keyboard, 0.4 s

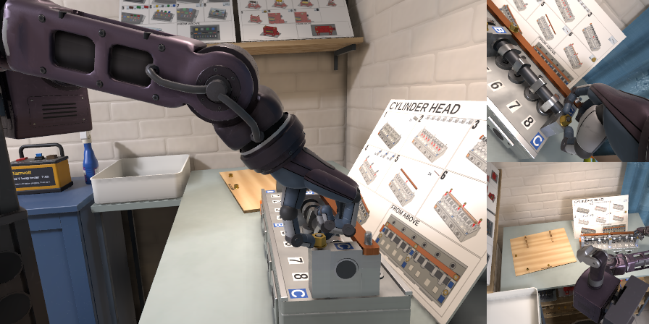R 75 165 319, -1 100 0, 99 1 17, 7, tips 7 25 90, 23 52 92, 5 38 58, -8 33 53, -18 33 48. Base. Camera 294, -1 21 98, 100 5 0

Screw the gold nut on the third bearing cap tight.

> x7 thumb 7 9 -3 index -5 -9 -3
